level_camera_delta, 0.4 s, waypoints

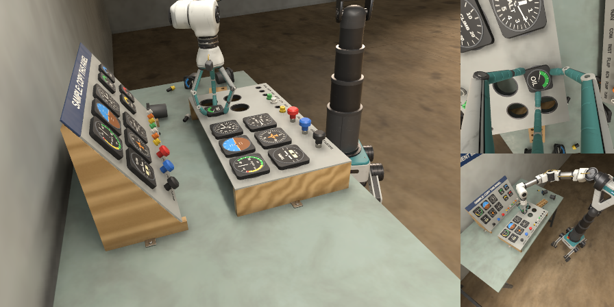R -88 494 1071, 0 100 -1, -88 0 48, 59, tips 0 -36 198, 29 20 198, -31 20 198. Base. Camera 1392, -4 53 85, 100 8 0

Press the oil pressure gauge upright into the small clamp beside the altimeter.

R499494500501500500485t500543486i449468476m552467476 B500500500
